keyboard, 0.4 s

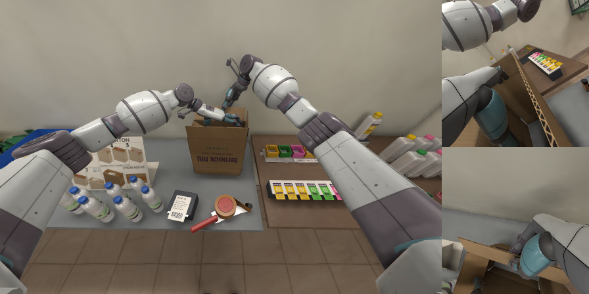R 11 435 697, -50 63 -60, 1 69 72, 0, tips 22 43 152, 32 61 154, 9 62 153. L -3 490 576, 23 97 -1, -97 23 3, 119, tips 20 43 131, 30 -160 130, 6 -160 131. Base. Head 0 46. Camera 1532, 0 72 70, 100 0 0

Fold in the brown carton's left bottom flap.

L> a11 f16 w1 thumb 0 1 -1
